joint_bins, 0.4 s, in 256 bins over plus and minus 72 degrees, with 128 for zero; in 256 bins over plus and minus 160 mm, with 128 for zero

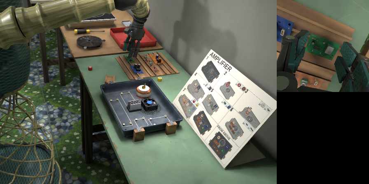R joints 108 -1 58 81 127 69 50, 698 209 66, -21 -3 -98, -27 96 3, 60. Torso joints 603. Base. Camera 365 -1292 822, 22 80 -55, 98 -21 8

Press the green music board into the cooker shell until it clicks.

126 127 125 129 128 125 136 137 128 128 128 128
